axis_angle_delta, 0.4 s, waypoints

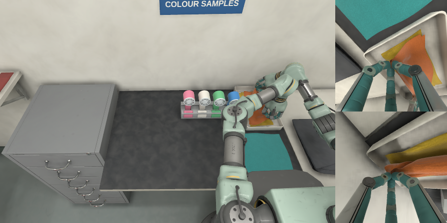R 769 -154 68, 46 26 -85, -48 88 1, 0, tips 0 -8 148, 7 5 149, -6 4 149. L 562 -147 66, 8 -15 -98, 4 99 -15, 1, tips 0 9 147, 7 -5 148, -6 -5 148. Base. Camera -50 390 892, 63 -1 -78, -4 -100 -2

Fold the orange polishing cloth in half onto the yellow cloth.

right position: -0.4 4.2 2.7; rotation: 0.88 -0.46 0.11 5.1; gripper: 2.4; thumb: 0.0 2.2 -1.3; index: -2.6 -1.6 -2.0; middle: 2.8 -1.7 -2.1
left position: -0.3 4.4 2.9; rotation: 0.88 -0.46 0.10 8.1; gripper: 1.9; thumb: 0.0 -2.0 -1.2; index: -2.5 1.5 -1.9; middle: 2.4 1.5 -1.9
base: 0.0 0.0 0.0
